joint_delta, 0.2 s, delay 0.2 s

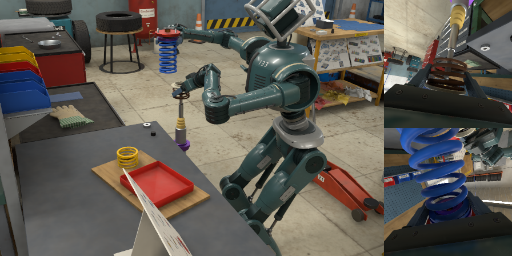R joints 85 84 -73 96 -7 61 103, 458 -298 1162, 31 95 -2, -95 31 -1, 85. L joints 81 11 -84 114 40 -66 58, 415 -157 972, 50 -62 -60, 78 63 0, 77. Torso joints 332. Base. Camera 680 1502 1602, -17 -88 -43, -98 18 2

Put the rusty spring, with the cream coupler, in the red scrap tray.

R501503501505505497499486 L575553567536604449495492 T502 B500500500
